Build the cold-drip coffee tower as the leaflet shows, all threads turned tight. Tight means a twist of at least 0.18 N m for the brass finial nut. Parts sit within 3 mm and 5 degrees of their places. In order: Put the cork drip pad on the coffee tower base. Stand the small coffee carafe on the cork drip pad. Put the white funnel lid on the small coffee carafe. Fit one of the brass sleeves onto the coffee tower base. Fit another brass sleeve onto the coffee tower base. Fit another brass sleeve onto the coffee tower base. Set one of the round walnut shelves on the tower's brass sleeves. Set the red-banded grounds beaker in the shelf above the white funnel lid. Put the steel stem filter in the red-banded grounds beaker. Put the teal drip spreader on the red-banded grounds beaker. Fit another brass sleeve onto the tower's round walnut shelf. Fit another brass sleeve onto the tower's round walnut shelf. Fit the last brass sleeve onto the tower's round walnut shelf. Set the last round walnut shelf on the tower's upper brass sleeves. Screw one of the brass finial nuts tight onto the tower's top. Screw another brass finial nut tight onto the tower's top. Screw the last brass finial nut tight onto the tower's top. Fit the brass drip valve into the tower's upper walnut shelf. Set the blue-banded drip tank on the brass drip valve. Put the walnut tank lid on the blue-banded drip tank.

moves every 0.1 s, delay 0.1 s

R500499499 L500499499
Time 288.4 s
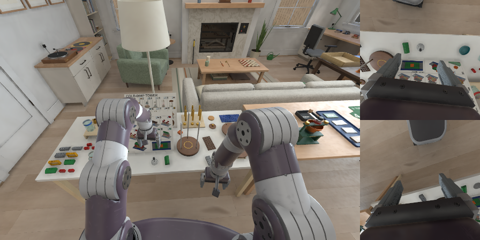C543 R540677320500600500400500508094e544554296 L457671374500600501400500507094e457566322 E505543

E497510
E492533
E485559
E482572
E484563
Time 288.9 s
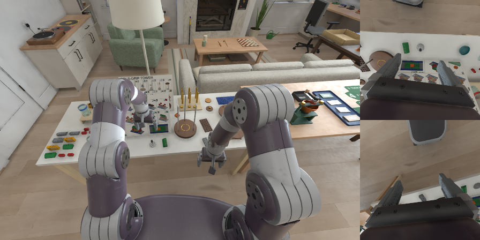C552 R537673324500600500400500504094e541550300 L451667374500600500400500503094e453563322 E503552

hold
hold
hold
hold
hold
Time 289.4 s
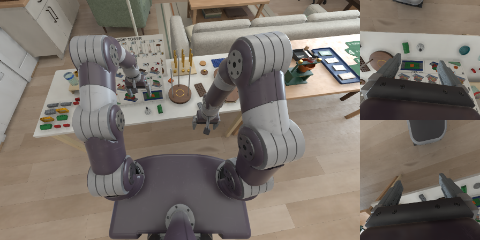C562 R532670328500600500400500499094e538547305 L444664374500600500400500498094e449559323 E500562

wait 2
R505507510500500500480 L496493491500506500467
R509516523 L492487483500513500500
R513523532 L489484478500516500500
R515527538 L488484477500517500500
R516529542 L488483477499517500500
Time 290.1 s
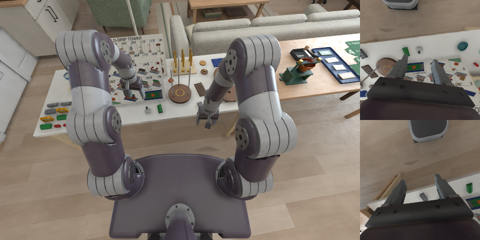C562 R536677339500600500400500499074e539553313 L441659367500600501401500517061e448554318 E500562

R516530543 L488483476499517500500
R517530543 L488483476499518500500
R517529542 L488483476500518500500
R516528542 L489483476500517500500
R516529541 L488483476499517500500
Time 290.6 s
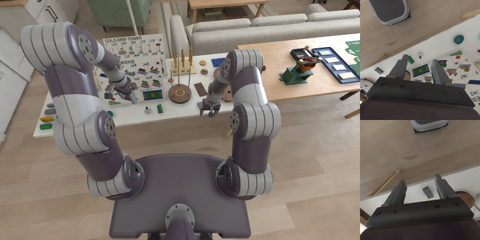C562 R544693362500600499400500499074e545572329 L435650355500600501412500548061e445545307 E500562

R516529542 L489483478499517500500
R516529542 L490485480499515500500
R514525537 L494491487499509501500
R511519529
R506511516501499500500
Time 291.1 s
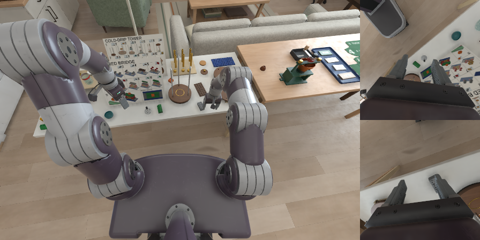C562 R552708383500600499400500499074e550596338 L430644346500600500426500567061e444539297 E500562

L500499499
hold
hold
hold
hold
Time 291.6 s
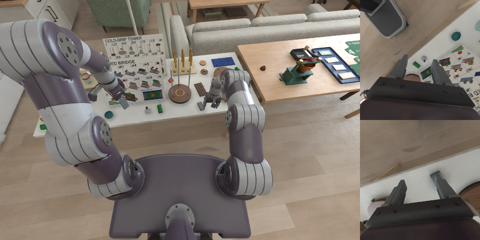C562 R553710385500600500400500498074e551601339 L430644346500600500425500567061e444539297 E500562

L500499499
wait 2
B502500500
B507498501
B515496503
R501500501 B523495505
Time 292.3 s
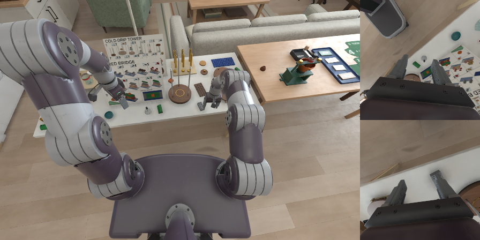C562 R553710386500600500400500498074e551601340 L430643346500600500425500567061e444539298 E500562

B531493506
B538491507
B544490508
B550489509
B555488510
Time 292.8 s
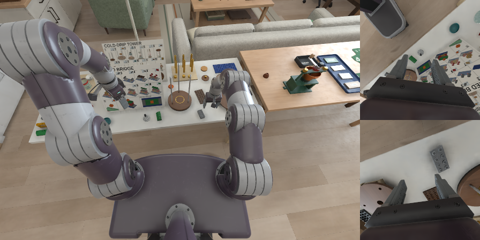C562 R553710386500600500400500498074e551601343 L430644347500600500425500567061e444539301 E500562

B558488511
B561487511
B563486511
B565485512
B566486512
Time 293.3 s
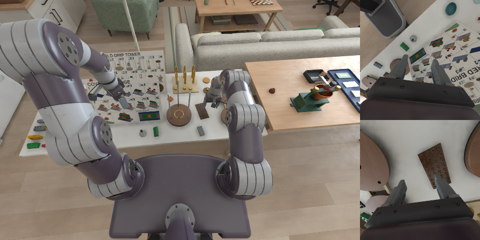C562 R553710386500600500400500498074e551601339 L430644346500600500425500567061e444539297 E500562

B565486512
B562486511
B559487511
L500498497 B556488510
B552489510
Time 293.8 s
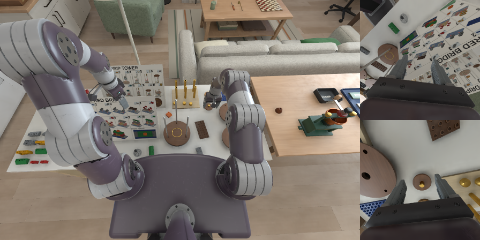C562 R553710385500600500400500498074e551601342 L430644346500600500425500567061e444538299 E500562

B545490509
B539491507
B533492506
B525494505
B517496503
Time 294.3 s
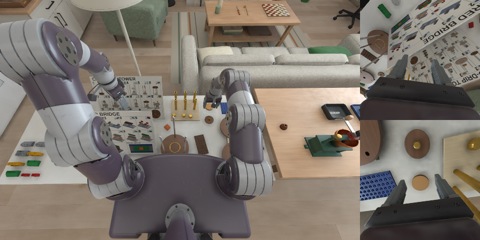C562 R553710385500600500400500498074e551600338 L430644345500600500425500567061e444538296 E500562

B509498501
hold
hold
hold
hold
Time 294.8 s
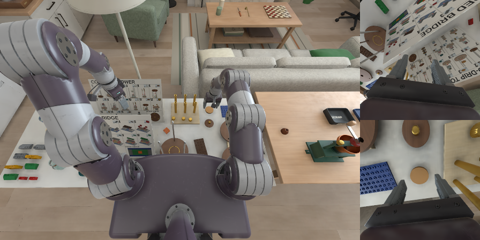C562 R553710385500600500400500498074e551600339 L430643346500600500425500567061e444538297 E500562

hold
R500510499
R500518497
R500514497
R500504499
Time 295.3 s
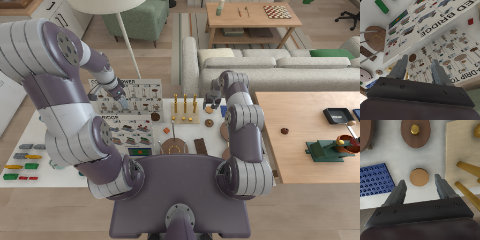C562 R553714385500600499400500498074e551605339 L430643346500600500425500567061e444539297 E500562

hold
hold
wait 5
R500498498
hold
hold
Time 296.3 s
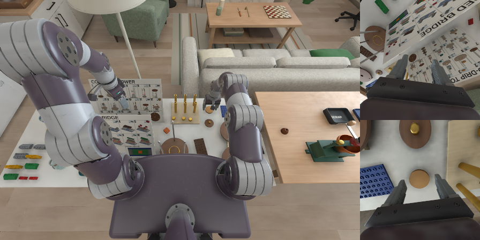C562 R553715385500600500400500498074e551605339 L430643346500600500425500567061e444539297 E500562

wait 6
R501505501
R502510502500501500500
R502513502
R502513500
R501508499
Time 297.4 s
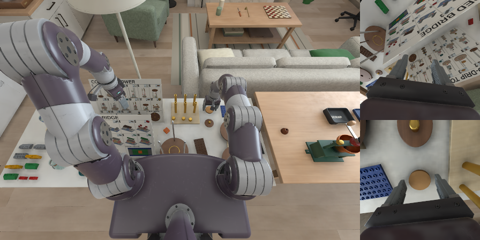C562 R553719386500600499400500499074e551610339 L430643346500600500425500567061e444539297 E500562

hold
hold
R500499499500500500479
hold
hold
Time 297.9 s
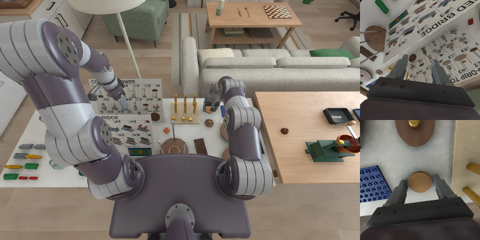C562 R554721386500600500400500499057e551612339 L430643346500600500425500567061e444539297 E500562

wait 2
R500499499501500500496
R500496499
R500485499
R499471497
R493462488499499500500
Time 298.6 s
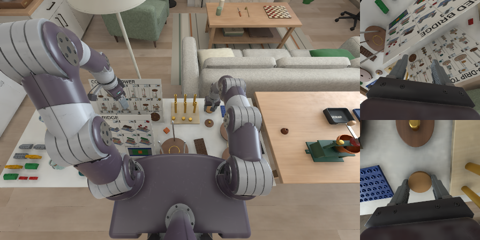C562 R554719386500600501400500499057e551609339 L430643346500600500425500567061e444539297 E500562

R487458480499498500500
R484456474
R482455472499498500500
R482454471499498500500
R482454471499498500500
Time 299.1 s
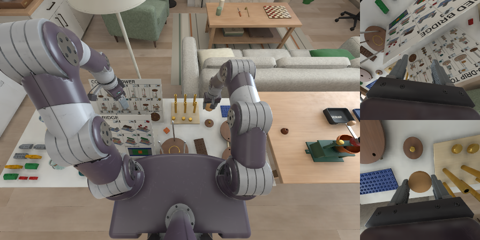C562 R547697376500600501400500497057e547583334 L430643346500600500425500567061e444539297 E500562

R482454471499498500500
R481454470499498500500
R482455471499498500500
R482455471499498500500
R482454471499498500500
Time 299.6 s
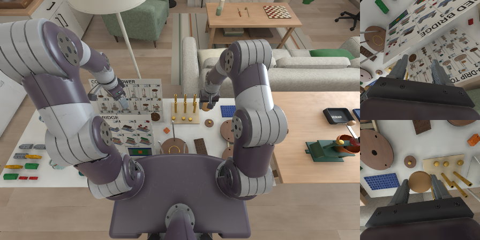C562 R538673361501600501400501493057e542559320 L430643346500600500425500567061e444539297 E500562

R482454471498497500500
R482454471
R482456472499498501500
R484461475
R488469480499499500500
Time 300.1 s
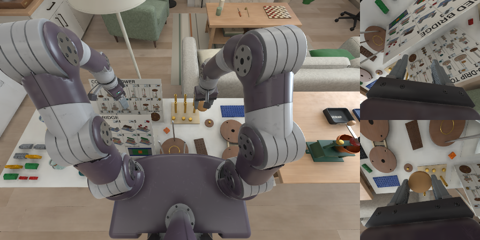C562 R528649346500600501401501489057e539541299 L430643346500600500425500567061e444539297 E500562

R494482488499499500500
R498494495
hold
hold
hold
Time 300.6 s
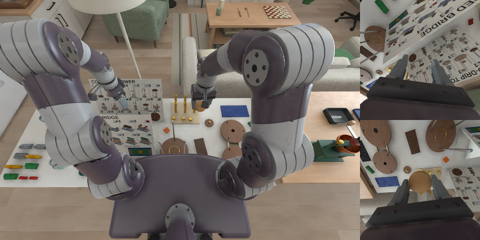C562 R525641341500600500401500488057e539537292 L430644346500600500425500567061e444539298 E500562

B494506500
B485516500
B475526500
B467534500
B462540500
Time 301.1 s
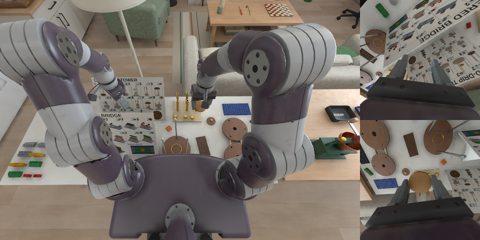C563 R524641340500600500401500488057e537537289 L429643345499600499425500567061e442538295 E500562

B460542500
B460542500
B464537500
B472529500
B480520500
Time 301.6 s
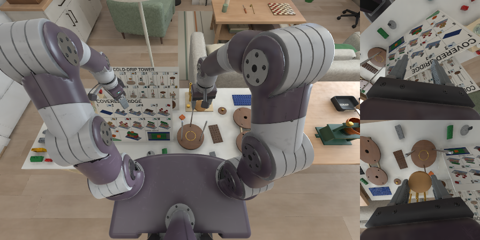C562 R525640341501600500401501488057e539537292 L430643347500600500425500567061e444539297 E500562

B490510500
hold
hold
hold
hold
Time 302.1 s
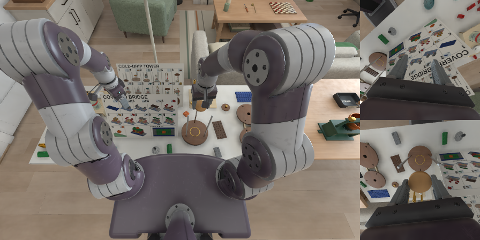C562 R525641341500600500401500488057e539537292 L430643346500600500425500567061e444539298 E500562

hold
hold
hold
hold
R501513499 L490507496500497500500
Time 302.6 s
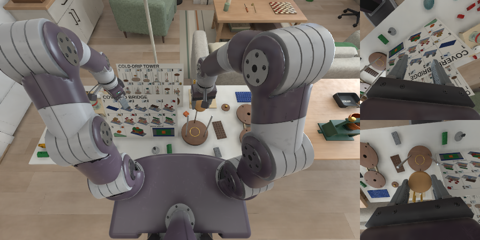C562 R525641341500600500401500488057e539537292 L430643346500600500425500567061e444539298 E500562

R501527499 L478516491500493500500
R500540499 L468523487500490500500
R500545500 L462527486500489500500
R501542499 L460529485500488500500
R502533499 L460530485501488501500
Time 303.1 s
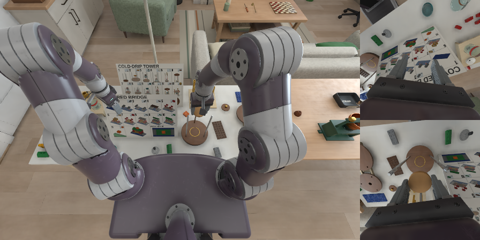C562 R525657341500600500401500488057e536544302 L417653342500600499418501557061e436543301 E500562

R501517499 L460529485501488501500
R501505498 L459529484500488501500
L459530484500488501500
L459530485500488501500
L459530485500488501500
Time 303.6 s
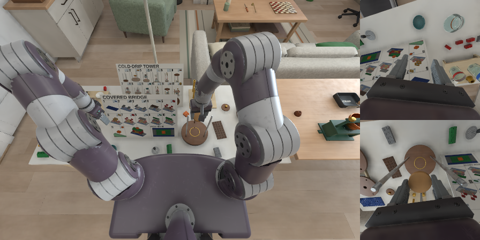C562 R525666341500600500401500488057e535549307 L396670334501600500407501537061e419554304 E500562

L460529486500488501500
L460530485500488502500
L459530485500487502500
L460529485500488501500
L461528486500488501500
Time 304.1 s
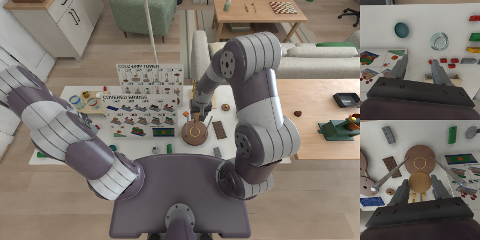C562 R525666341500600500401500488057e535549307 L372688325501600500401501513061e399573302 E500562

L465525487501489501500
L473519490501492501500
L485510494500496501500
hold
hold
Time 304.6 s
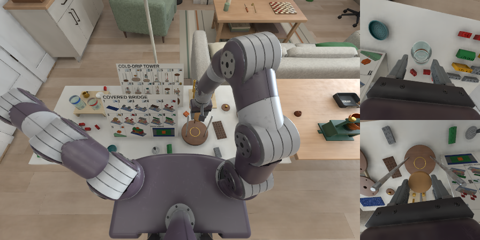C562 R525666341500600500401500488057e536549307 L358698320501600500400501499061e392584299 E500562

hold
hold
hold
R501511499
R501524499500499501500
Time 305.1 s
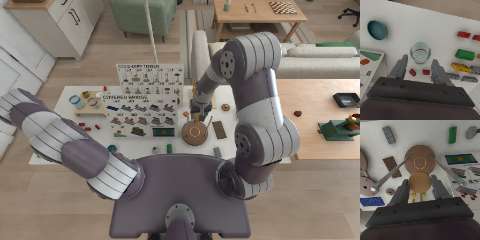C562 R525666341500600500401500488057e535549307 L358698320501600500400501499061e392584300 E500562

R502534499
R501537499
R501539499
R501540499
R501539498
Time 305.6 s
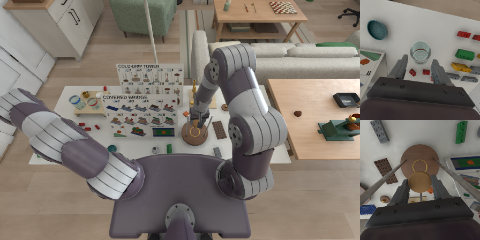C562 R525688341500600499401500487057e532565319 L358698320500600500400500499061e392583299 E500562

R500539498
R500540498
R501539499
R501535499
R501528499
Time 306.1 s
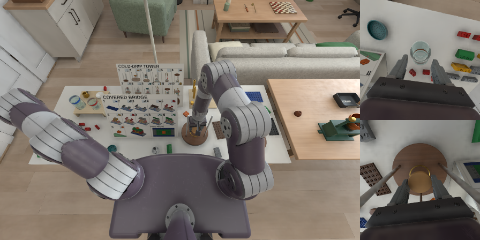C562 R525707341500600499401500487057e530580326 L358698320500600500400500499061e392583299 E500562

R501515499
R501505499500500500500
hold
hold
hold
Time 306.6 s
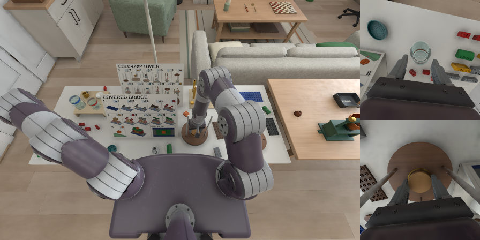C562 R525713341500600500401500487057e529588329 L358698320500600500400500499061e392583299 E500562

hold
hold
R500502499
R500504499
R500505499
R501505499
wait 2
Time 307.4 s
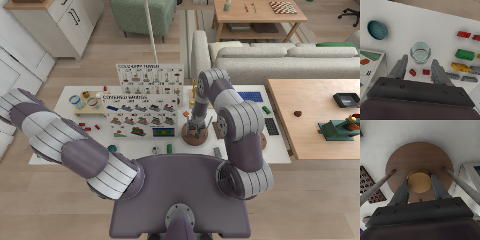C562 R525716341500600500401500487057e529590329 L358698320500600500400500499061e392583299 E500562

hold
L500507499500500501500
L498515499
L499518499
L500517499
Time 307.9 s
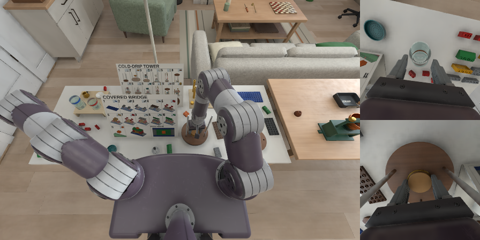C562 R525716341500600500401500487057e529590329 L357702320500600500400500499061e391586300 E500562

L501510499
hold
hold
hold
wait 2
L502498499
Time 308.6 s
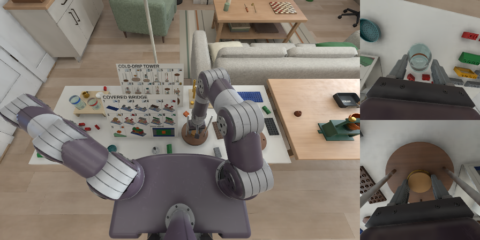C562 R525716341500600500401500487057e529590329 L357707320500600500400500499061e390591300 E500562

hold
hold
hold
R500500499500500500511 L501499499500500500478
hold
hold
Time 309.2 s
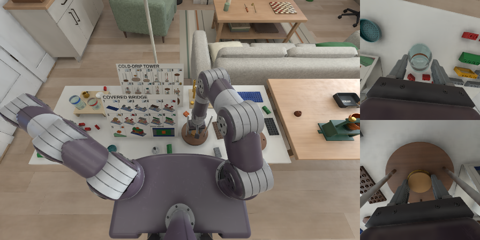C562 R525716341500600500401500487066e529590329 L358706320500600500400500499057e390590300 E500562

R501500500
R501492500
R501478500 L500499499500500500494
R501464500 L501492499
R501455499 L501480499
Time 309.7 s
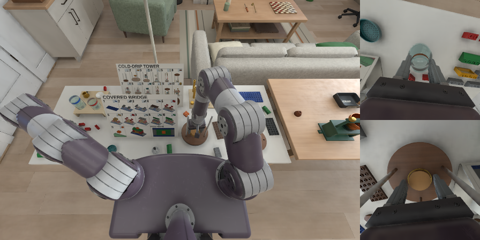C562 R525712341500600500401500487068e529586328 L357706320500600500400500499045e390590300 E500562

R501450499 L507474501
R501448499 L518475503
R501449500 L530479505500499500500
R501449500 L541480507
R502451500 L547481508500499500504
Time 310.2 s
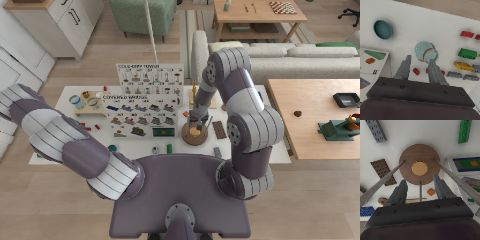C562 R525686341500600501401500487068e532563318 L364696322499600500400499498045e395579301 E500562

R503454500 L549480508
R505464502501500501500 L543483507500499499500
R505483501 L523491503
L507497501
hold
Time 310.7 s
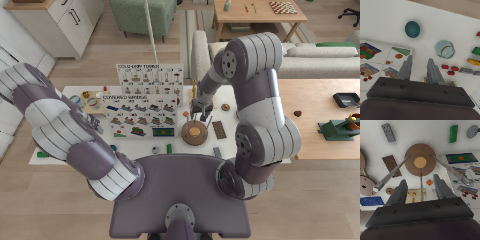C562 R526666342499600502401499487068e536549307 L384687326499600500400499497039e407567306 E500562

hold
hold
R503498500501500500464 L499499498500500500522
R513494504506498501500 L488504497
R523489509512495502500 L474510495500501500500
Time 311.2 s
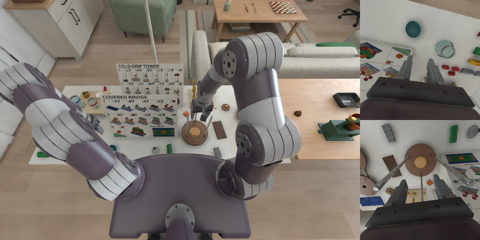C562 R527666342499600502401499487053e536549307 L384688326500600500400500497050e407567305 E500562

R529485512515494503500 L461514492
R532483514517493503500 L454517491501501500500
R534483515517493503500 L457516492
R535483514517493503500 L466512493500501501500
R535483513517492504500 L481506495
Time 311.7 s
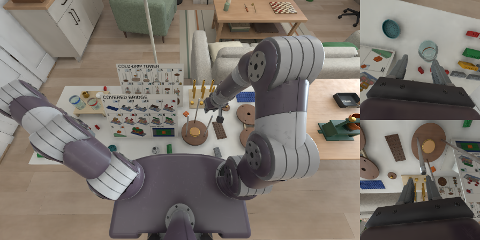C562 R541659349492596527403499476032e548545296 L365696322501600500400501498061e395579301 E500562

R534484513517492505500e516513471
R533483514517492506500e517504491
R532483515517492506500e517501499
R530482515517491506500e520503501
R530482513516491506500e522505505
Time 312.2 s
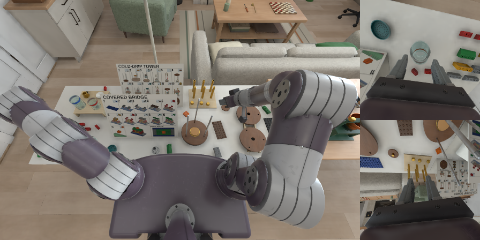C562 R559650357476581553408498462032e557550284 L360697321500600500400500499061e393582300 E500562

R529483511515492506500e524505508
R525485509513493505500e524503511 Le501499500
R515491505507496503500e516501508 Le502500500
hold
hold
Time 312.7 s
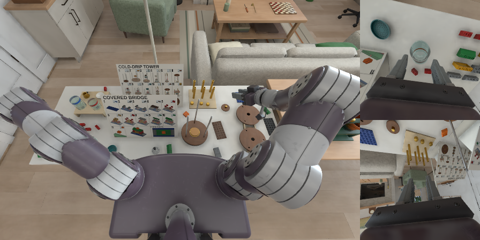C562 R571643362461565566414500449032e568553288 L360698321500600500400500499061e392583300 E500562

R500499498501500500500
hold
R501500499
hold
hold
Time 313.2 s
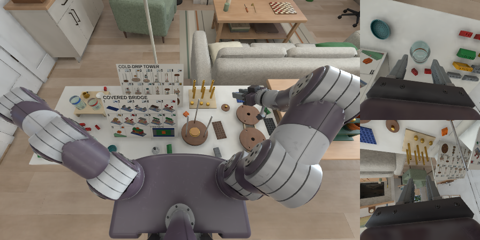C562 R572642362461564566414500449032e569553288 L360698321500600500400500499061e393583300 E500562

L500508499
L500517498
L501521498
L500519499
L501511499
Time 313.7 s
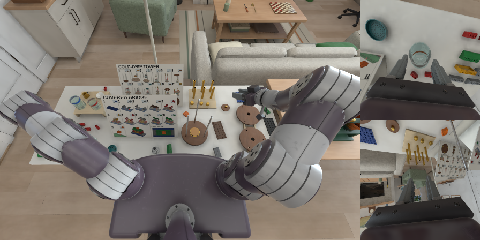C562 R572642362461564566414500449032e569553288 L360704321500600500400500499061e391588301 E500562

hold
L501499499
hold
L501499499500500500478
hold
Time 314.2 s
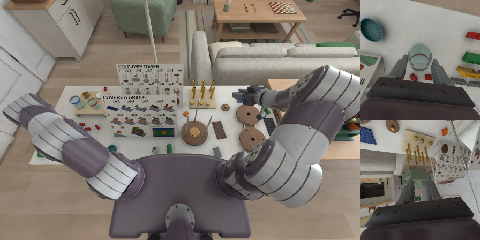C562 R572642362461564566414500449032e569553288 L360707321500600500400500499061e391591301 E500562

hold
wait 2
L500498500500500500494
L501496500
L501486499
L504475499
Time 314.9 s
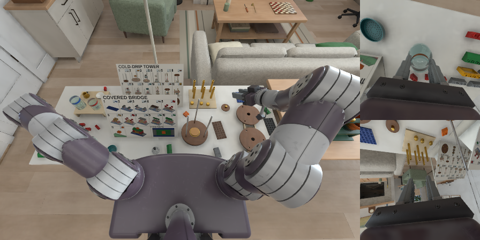C562 R572642362461564566414500449032e569553288 L360707321500600500400500499045e392589301 E500562

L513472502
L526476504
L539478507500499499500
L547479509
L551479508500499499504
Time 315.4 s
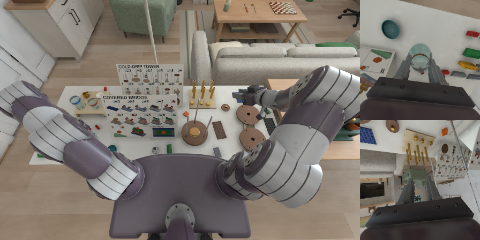C562 R572642362461564566414500449032e569553288 L372694324500600500400500498045e401574304 E500562

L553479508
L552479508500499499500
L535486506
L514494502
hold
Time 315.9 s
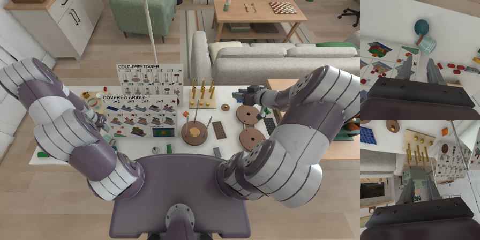C562 R571643362461564566414500449032e568553288 L394685328499600500400499497039e413564307 E500562

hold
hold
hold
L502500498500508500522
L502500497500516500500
